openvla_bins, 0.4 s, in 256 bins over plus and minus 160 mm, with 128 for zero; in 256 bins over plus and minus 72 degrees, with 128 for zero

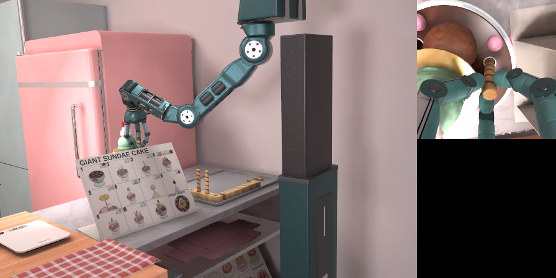R -291 19 1795, 9 97 23, 9 22 -97, 14, tips 0 -11 152, 15 9 152, -15 8 152. Base. Camera 563, -4 -99 -16

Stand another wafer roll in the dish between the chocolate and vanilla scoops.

134 111 129 123 139 149 67 128 116 128 137 133 128 119 133 128 128 128 128
